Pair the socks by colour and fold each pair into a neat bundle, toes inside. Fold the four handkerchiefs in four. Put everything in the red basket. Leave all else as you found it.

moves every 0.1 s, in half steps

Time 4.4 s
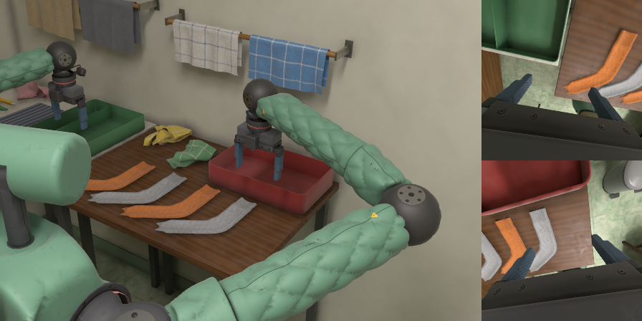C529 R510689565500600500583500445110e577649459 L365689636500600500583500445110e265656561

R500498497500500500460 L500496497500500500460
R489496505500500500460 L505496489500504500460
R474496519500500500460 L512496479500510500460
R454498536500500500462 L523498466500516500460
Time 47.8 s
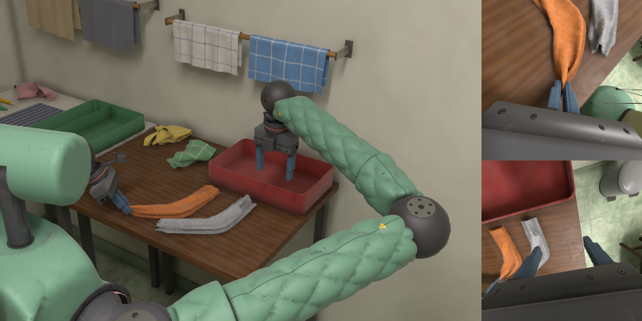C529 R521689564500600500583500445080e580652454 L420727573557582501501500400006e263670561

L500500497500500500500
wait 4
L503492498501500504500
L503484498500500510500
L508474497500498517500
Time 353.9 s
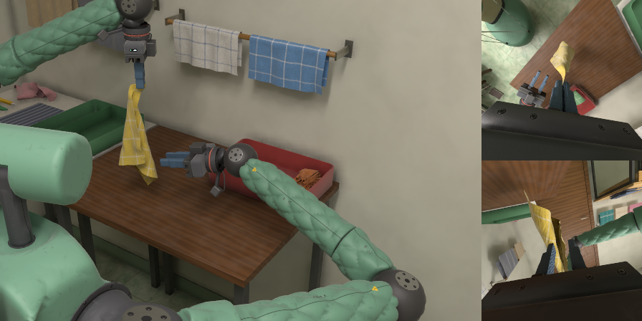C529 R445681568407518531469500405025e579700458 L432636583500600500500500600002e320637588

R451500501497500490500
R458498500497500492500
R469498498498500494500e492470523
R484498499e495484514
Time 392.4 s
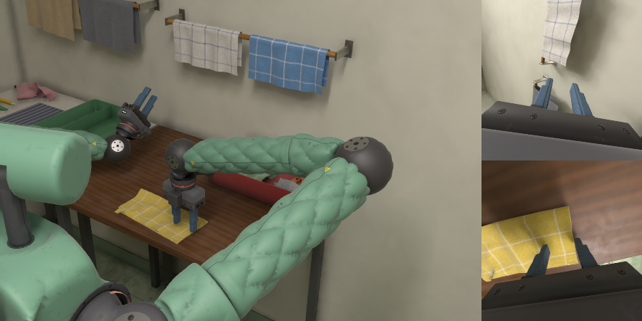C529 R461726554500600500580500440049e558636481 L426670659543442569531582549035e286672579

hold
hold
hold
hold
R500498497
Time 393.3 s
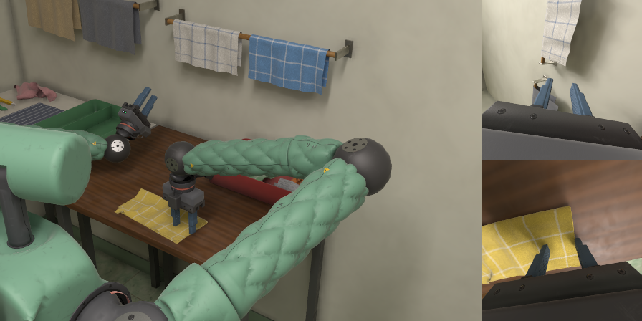C529 R460728554500600500580500440049e558637482 L426670659543442569531582549035e286672579

R500504497
R500504497
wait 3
R499504498500500500493
R497504500
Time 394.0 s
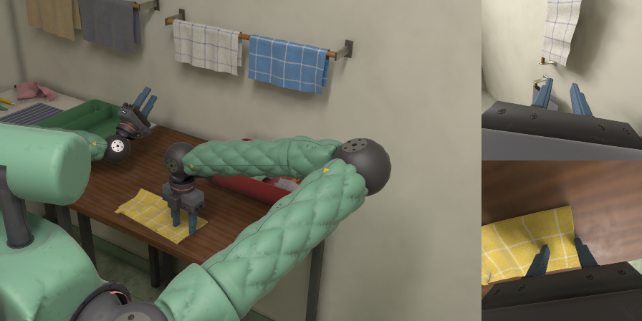C529 R460729554500600500580500440049e557637482 L426670659543442569531582549035e286672579

R494502502
R491502504
R489502505501500502493
R489504505
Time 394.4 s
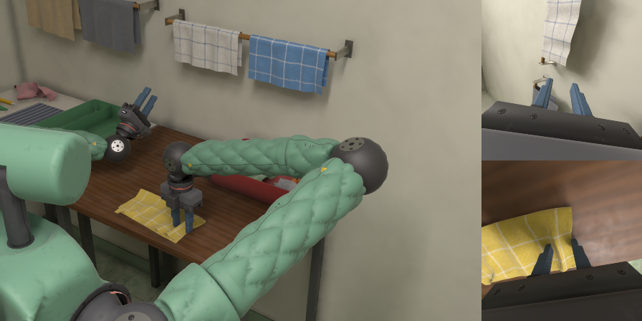C529 R459729555500600500580499440036e556637484 L426670659543442569531582549035e286672579

R489504505500500500493
R487502507
R490502507501500502493
R492502506
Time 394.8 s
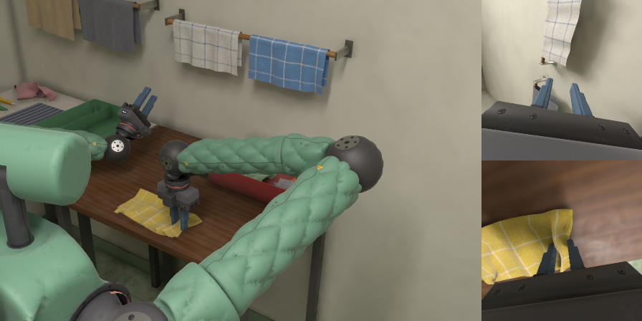C529 R457729557500600500580500440022e555638486 L426670659543442569531582549035e286672579

R496504501501500502493
hold
R499502498500500500494
hold
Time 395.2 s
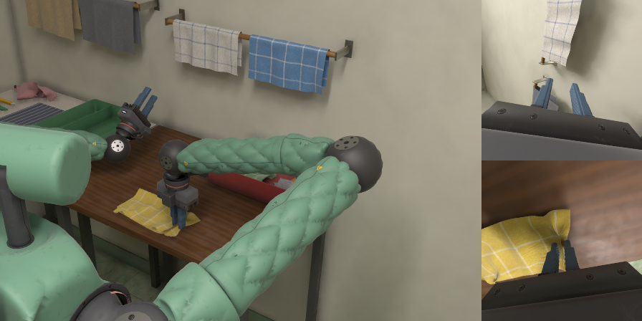C529 R456729558500600500580500440011e554638486 L426670659543442569531582549035e286672579

R499504498500500500496 L500496497
hold
R500504497500500500497
hold
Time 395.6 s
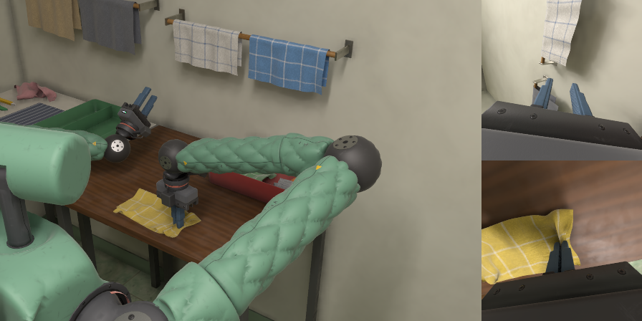C529 R456729558500600500580500440002e554638486 L426670659543442569531582549035e286672579

hold
R500496497
R499488498500502500497
R496476501
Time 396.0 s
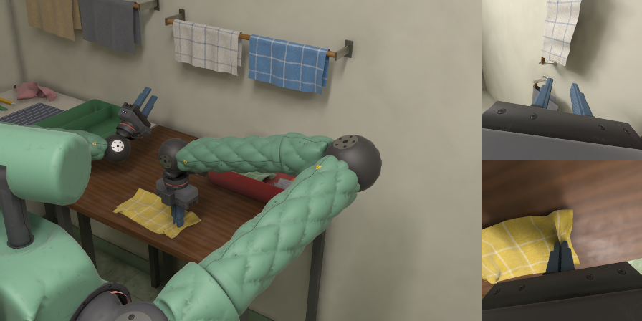C529 R456727558500600500579500439002e554638486 L426670659543442569531582549035e286672579

R493466500
R491460501501500502504
R494462502
R497470502
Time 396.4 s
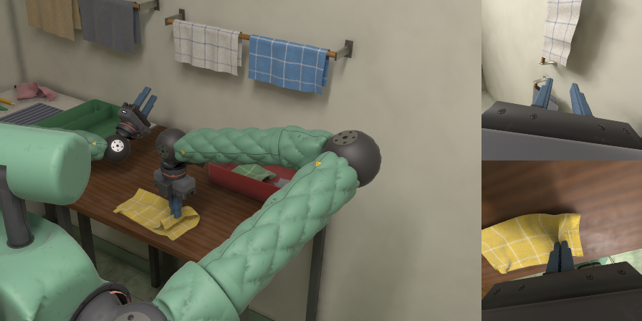C529 R454720559500600500579500439002e553635486 L426670659543442569531582549035e286672579

R498478501
R497488500
R499494498
hold
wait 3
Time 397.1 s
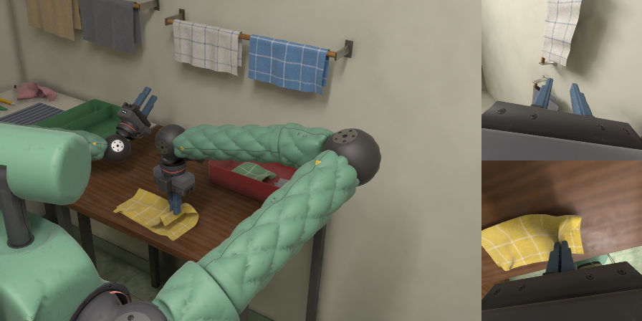C529 R454718559499600500579500439002e553634486 L426670659543442569531582549035e286672579

R500502497e494504509
R500508497
R500516497
R502524496
